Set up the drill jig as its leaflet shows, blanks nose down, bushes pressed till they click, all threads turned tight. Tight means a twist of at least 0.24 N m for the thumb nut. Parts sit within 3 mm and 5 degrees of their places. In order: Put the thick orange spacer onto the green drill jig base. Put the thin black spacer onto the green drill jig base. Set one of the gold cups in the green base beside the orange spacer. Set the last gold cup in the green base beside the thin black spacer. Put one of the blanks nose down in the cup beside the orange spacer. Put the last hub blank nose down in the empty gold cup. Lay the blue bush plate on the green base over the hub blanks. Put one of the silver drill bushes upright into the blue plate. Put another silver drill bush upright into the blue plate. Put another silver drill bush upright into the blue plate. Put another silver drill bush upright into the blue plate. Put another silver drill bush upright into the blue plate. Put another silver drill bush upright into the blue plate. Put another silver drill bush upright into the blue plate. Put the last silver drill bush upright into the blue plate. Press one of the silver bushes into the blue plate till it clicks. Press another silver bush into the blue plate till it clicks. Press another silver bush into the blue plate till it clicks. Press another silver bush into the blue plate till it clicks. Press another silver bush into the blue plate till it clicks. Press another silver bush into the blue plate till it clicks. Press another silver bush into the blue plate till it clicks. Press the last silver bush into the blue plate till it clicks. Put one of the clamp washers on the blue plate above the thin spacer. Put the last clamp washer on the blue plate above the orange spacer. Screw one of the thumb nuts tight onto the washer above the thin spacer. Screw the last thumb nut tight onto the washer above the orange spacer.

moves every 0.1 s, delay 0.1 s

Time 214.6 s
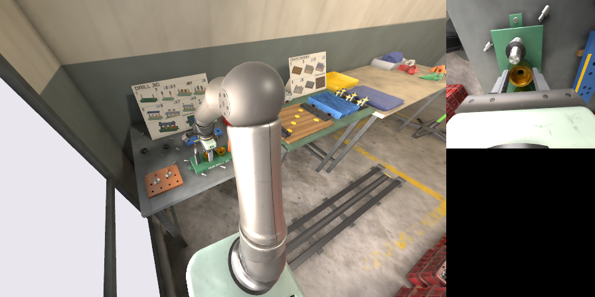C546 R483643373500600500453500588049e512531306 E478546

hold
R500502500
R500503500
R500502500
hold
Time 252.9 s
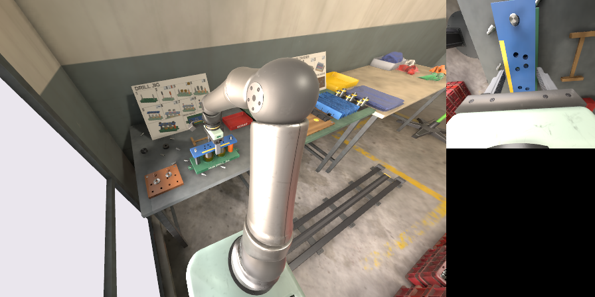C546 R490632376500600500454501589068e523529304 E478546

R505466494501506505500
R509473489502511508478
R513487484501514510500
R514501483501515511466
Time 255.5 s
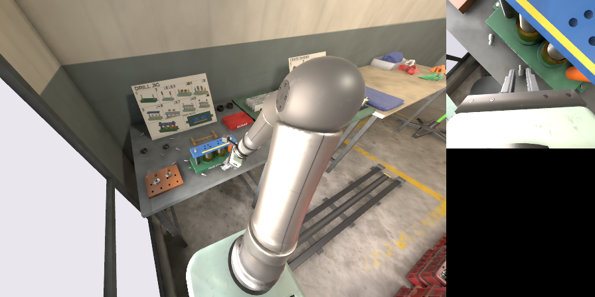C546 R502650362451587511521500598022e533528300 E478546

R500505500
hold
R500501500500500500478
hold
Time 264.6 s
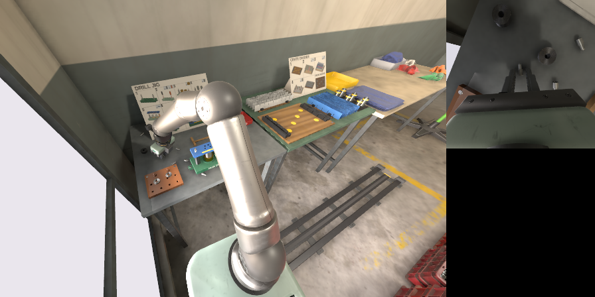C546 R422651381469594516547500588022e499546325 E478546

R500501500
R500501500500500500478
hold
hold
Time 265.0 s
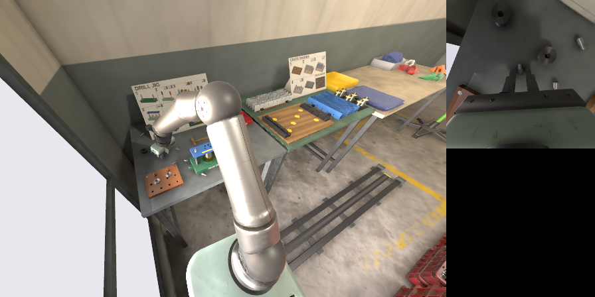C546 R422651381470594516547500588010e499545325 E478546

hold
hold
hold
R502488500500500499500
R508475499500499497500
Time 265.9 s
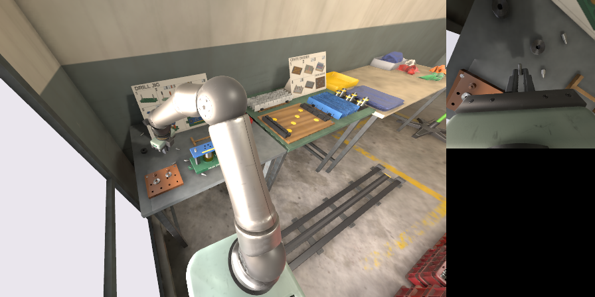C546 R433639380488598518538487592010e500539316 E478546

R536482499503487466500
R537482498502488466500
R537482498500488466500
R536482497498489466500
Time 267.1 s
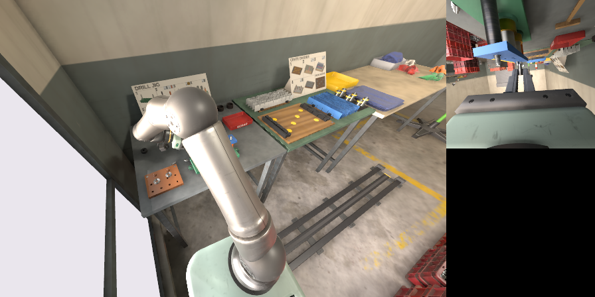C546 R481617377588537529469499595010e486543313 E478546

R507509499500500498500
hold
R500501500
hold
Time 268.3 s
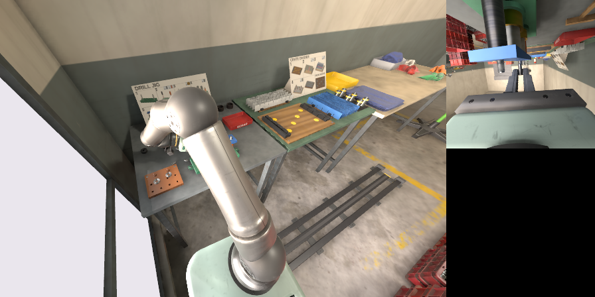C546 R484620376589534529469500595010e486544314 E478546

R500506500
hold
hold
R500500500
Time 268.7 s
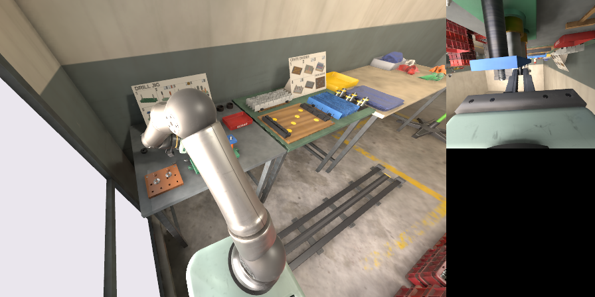C546 R484622376589534529469500595010e485545315 E478546

hold
hold
R500503500
R500506500
R500505500
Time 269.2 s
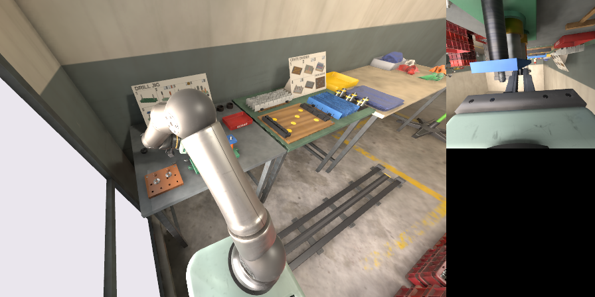C546 R484623376589534529469500595010e485545315 E478546

hold
hold
R500500500500500500510
R500500500500500500508
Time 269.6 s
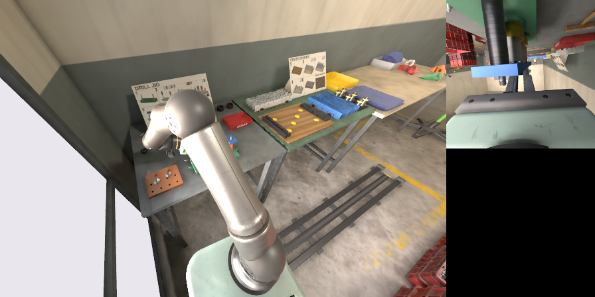C546 R484624376589534529469500595021e485545316 E478546

hold
hold
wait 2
R496488500
R491478500503502502500
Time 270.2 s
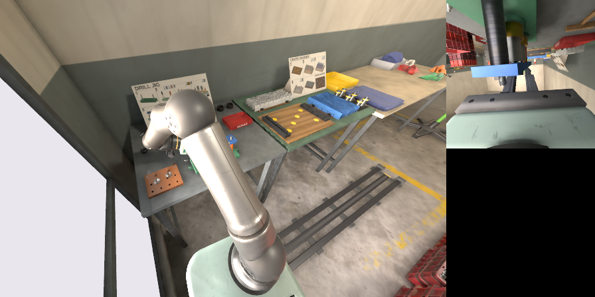C546 R483622376589534529469500595018e485545315 E478546

R484483498512507507500
R477494497521511512500
R478499498526514515500e495503500
R483499498527517516500
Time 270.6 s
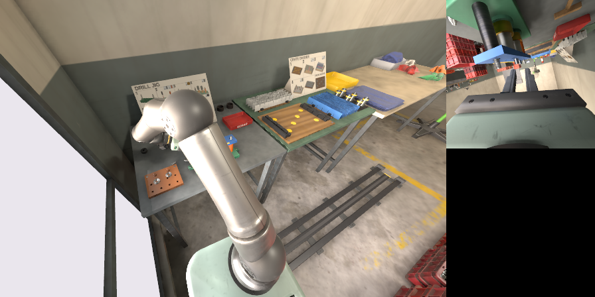C546 R475617375587541526486470594018e484545313 E478546

R486500499527518515500
R485500498527518514500
R486500498527520515500
R486500498526521514504
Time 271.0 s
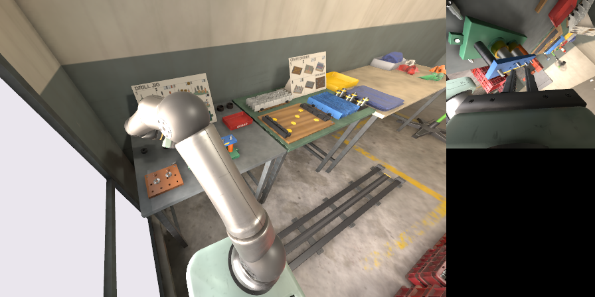C546 R468617375583552520523435573018e482545312 E478546

R487501499525521513500
R487503499525522513500
R487504498525523513500
R487506499524524512500
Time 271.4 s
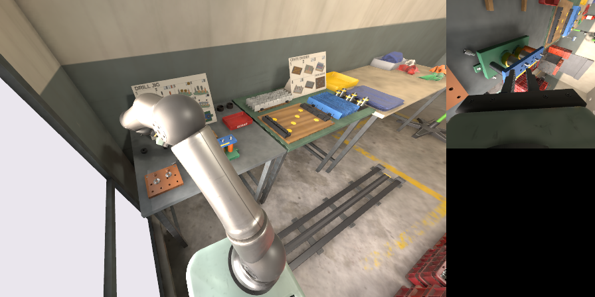C546 R462618374578561515555422531022e479546311 E478546

R489507499523525511500
R489509499523526510500
R490510498523526510500
R492511499522527510500
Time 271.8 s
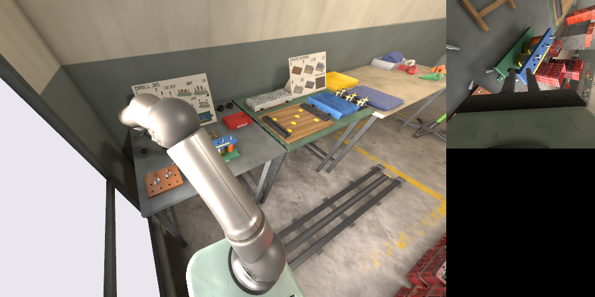C546 R458622373572569508569431479022e477548311 E478546

R493511499521528509500
R493513500520528508500
R494513499520529507500
R496513499519530507500
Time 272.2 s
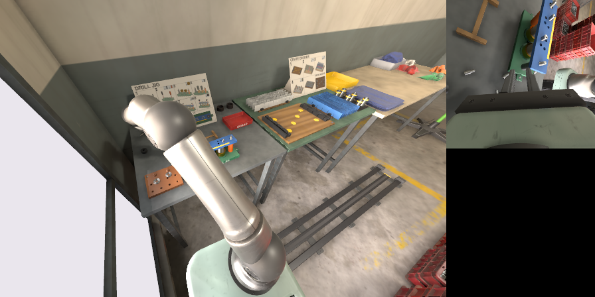C546 R455627373565576501556453432022e474549311 E478546

R496513499518530507500
R497513500518531506500
R497514499517531505500
R497516499516531504500
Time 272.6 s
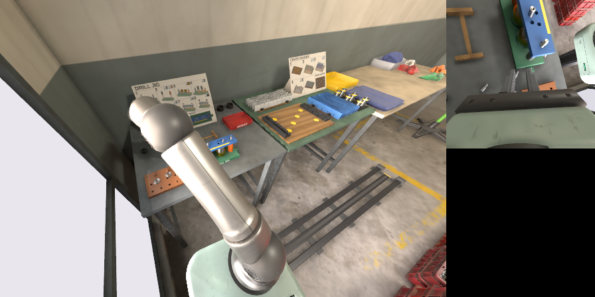C546 R453633373556582494519480404022e473551311 E478546

R498517499514531503500
R498519500512528503500
R499520500509520502500e498505505
R499518500505511501500
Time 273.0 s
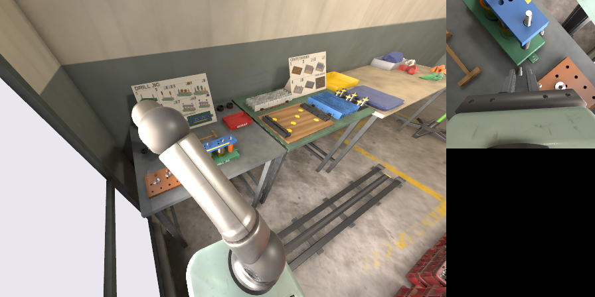C546 R452642372549586488480498402022e471553312 E478546

R500510501502505500500
R500503500
hold
hold
hold
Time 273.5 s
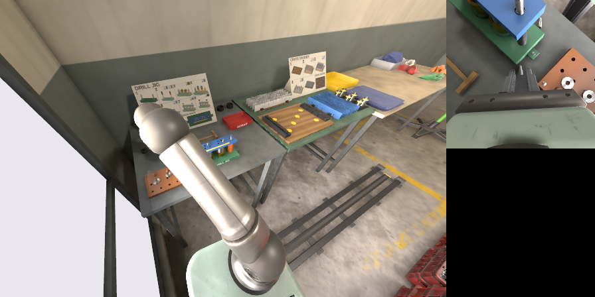C546 R452644373549586487476500403022e470554313 E478546

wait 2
R501506500500504501500
R501511500501507501500
R501514501501505500500
R500514500500502500500
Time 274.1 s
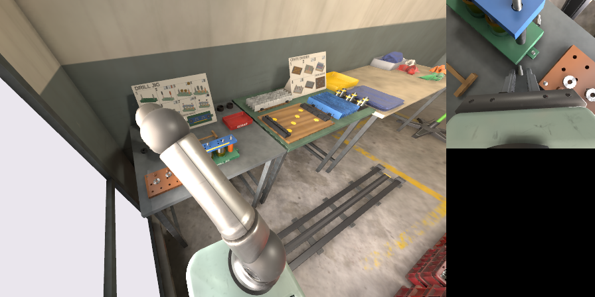C546 R452647373547587485470500405022e469556315 E478546

R500511500
R500505500
R500501500
R500501500500500500478
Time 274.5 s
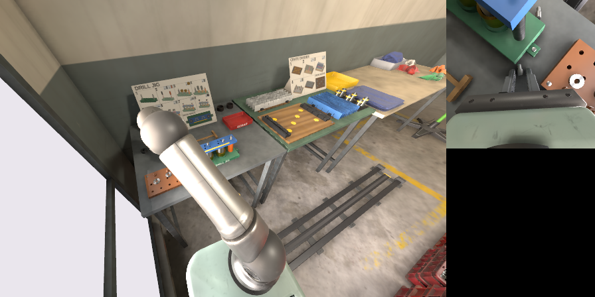C546 R453651373547587484469500405022e469557315 E478546

hold
hold
hold
hold
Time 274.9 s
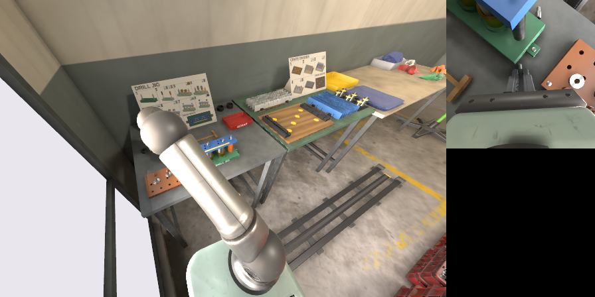C546 R452651373547587484469500405010e469557316 E478546

hold
R500487500
R500472500500500501500
R502461500502499507500
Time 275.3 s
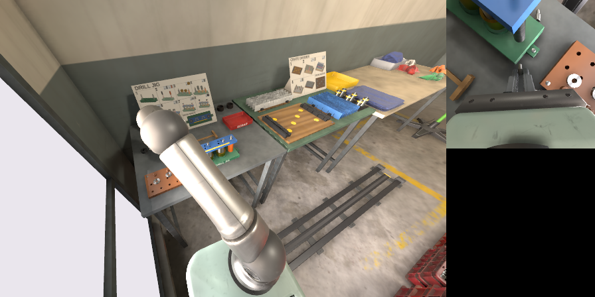C546 R452645373547587484469500405010e470555314 E478546

R503457500504499515500
R506457500505499524500
R509462501507499531500
R513465501508499534500
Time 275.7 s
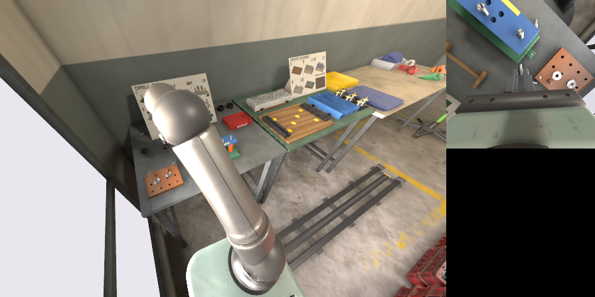C546 R456625373508599494471497404010e490537305 E478546

R516467500508498534500
R522473500508498534500
R526477500508498533500
R528483500509499531500
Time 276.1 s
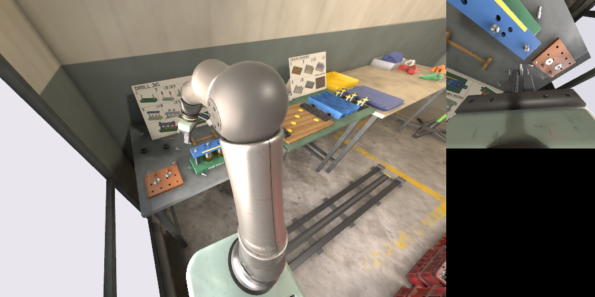C546 R464615373464593505476495403010e514526291 E478546

R529489501508499529500
R530494501508499528500
R530498501508499528500
R530505500508499525500
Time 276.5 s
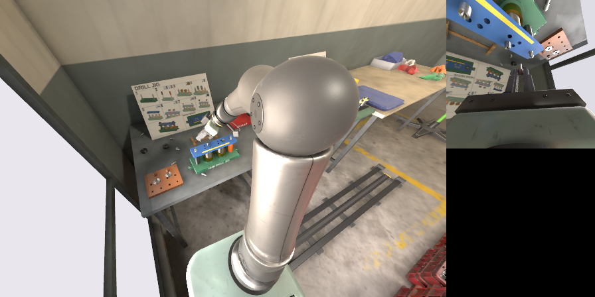C546 R477612373429568514478497403010e522524287 E478546

R528513501507499521500
R518519501505499514500
R508520501502500506500
R501513500
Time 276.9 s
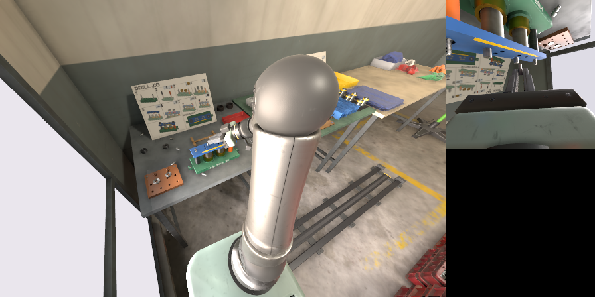C546 R486619373415550518479500402010e523527298 E478546

hold
R500500499
hold
hold
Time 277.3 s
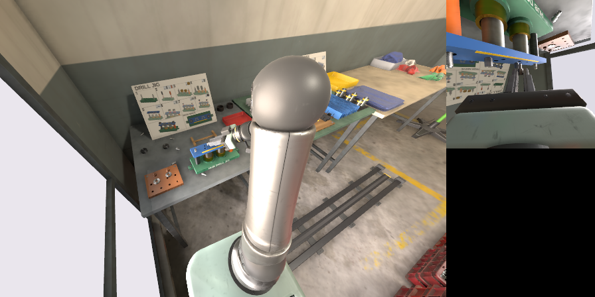C546 R486620373415550518479500402010e523527299 E478546

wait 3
R500502501
R500504502
R499505501
R500505500
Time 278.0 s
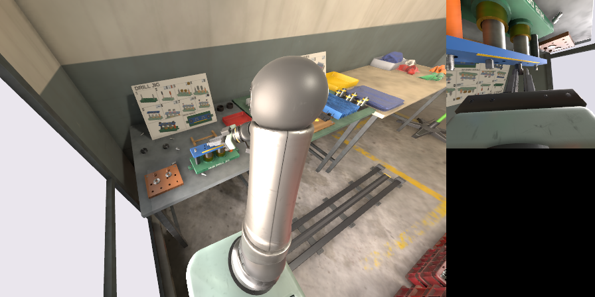C546 R486621374415550518479500402010e522528300 E478546

R500504500
hold
hold
hold
R500503500
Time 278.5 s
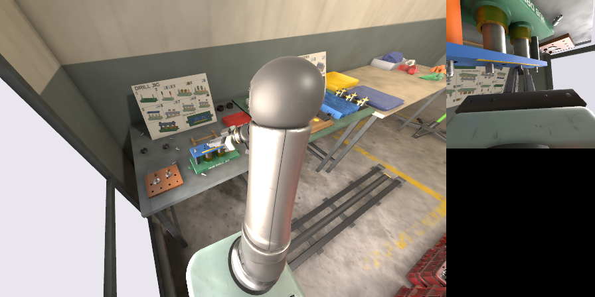C546 R486622374415550518479500402010e522528301 E478546

R500505500
hold
hold
R500500500
hold
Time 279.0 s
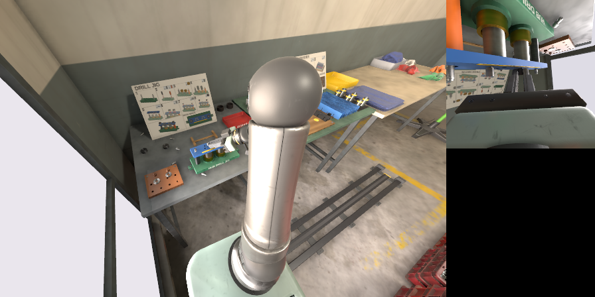C546 R486624374415550518479500402010e522528302 E478546

R500500500500500500510
R500500500500500500508
hold
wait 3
R497487501
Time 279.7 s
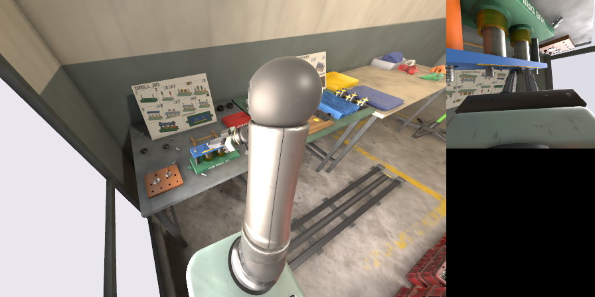C546 R486624374415550518479500402018e522528302 E478546

R492477503499500498500
R478488508496500489500
R466506514492500479500
R464514514489501473500
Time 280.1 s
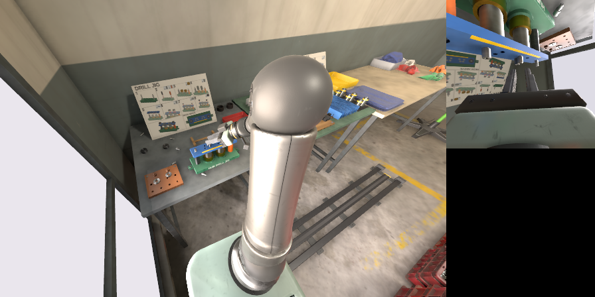C546 R479619376422560515479498402018e520527297 E478546

R469514512489503471504
R471514512490503470500
R471515512490503470500
R470516513490504468500
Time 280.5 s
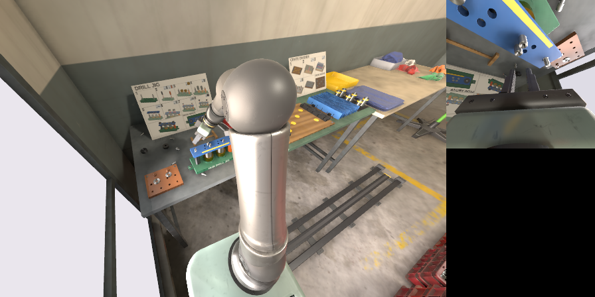C546 R465625382456590505474492404022e506531303 E478546

R470516513490504466500e438532527
R471516512491504467500
R473515510492503469500
R476514510492503472500
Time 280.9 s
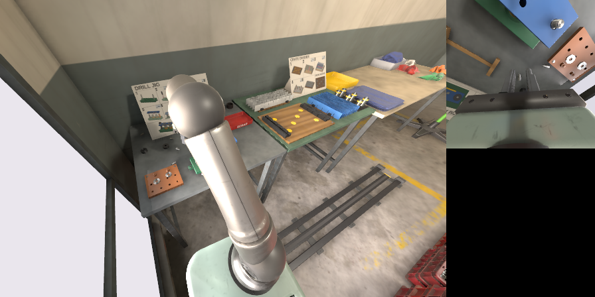C546 R450632388509599490464494407022e480548314 E478546

R477514510493503475500
R478515509495502479500
R479517507496501483500
R484520506497501488500
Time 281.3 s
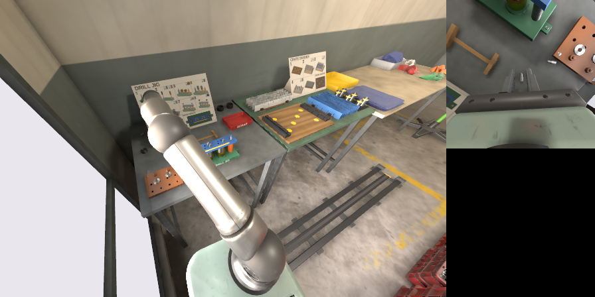C546 R441638391538591483461499408022e464573326 E478546

R491520505498501494500
R496512502
R499504500499500500500
hold
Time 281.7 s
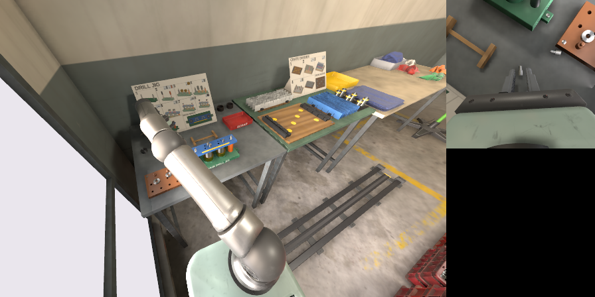C546 R437644393546587480460501408022e461583330 E478546

hold
hold
hold
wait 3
R501505501500505500500
